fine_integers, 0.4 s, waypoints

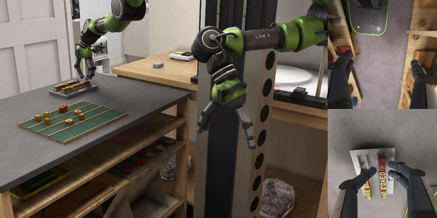R -6 -745 71, 2 3 -100, -18 98 3, 25, tips 0 -22 145, 12 21 147, -12 21 147. L 223 189 139, 0 0 -100, 0 100 0, 126, tips 0 75 145, 12 -74 147, -12 -74 147. Base. Camera 955 643 533, -69 -63 -36, -68 74 0
-564,-74463,7090,-2745,31023,448,2528,0,-2171,14538,1151,2079,14673,-1152,2055,14678,22328,18864,13879,69,31400,-19,12610,0,7517,14543,1152,-7409,14653,-1151,-7409,14653,0,0,0

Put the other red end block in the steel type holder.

11502,-65177,7961,-5717,30794,224,2506,0,-2108,14540,1151,2090,14668,-1152,2006,14681,22359,18900,13863,69,31404,-41,12610,0,7520,14542,1151,-7410,14652,-1152,-7410,14652,2,7,0
